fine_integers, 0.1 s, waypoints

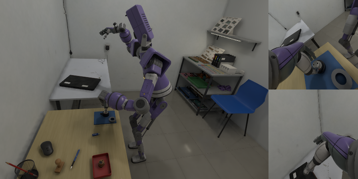R 391 -461 555, 74 8 -67, 31 -92 23, 96, tips 15 -12 123, 21 106 124, 4 106 125, -13 107 122. L 385 130 76, 0 1 -100, 3 100 1, 32, tips 14 -22 124, 24 -68 126, 6 -70 125, -10 -42 56. Base. Camera 432 1118 847, -23 -84 -50, -97 21 10
39113,-46083,55460,27338,5864,12307,9600,1494,-1202,12307,2112,10564,12424,394,10633,12532,-1255,10668,12163,38547,12996,7552,-528,-31362,-86,3210,1443,-2208,12405,2410,-6835,12555,622,-7000,12519,-997,-4210,5636,0,0,0

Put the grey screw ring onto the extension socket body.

39005,-46081,55563,27342,5846,12273,9600,1492,-1200,12307,2113,10562,12425,393,10631,12533,-1256,10666,12164,37667,14193,8552,3841,-31123,-74,5751,1443,-808,12405,2410,-8435,12555,622,-8400,12519,-997,-4009,6236,18,-32,-3
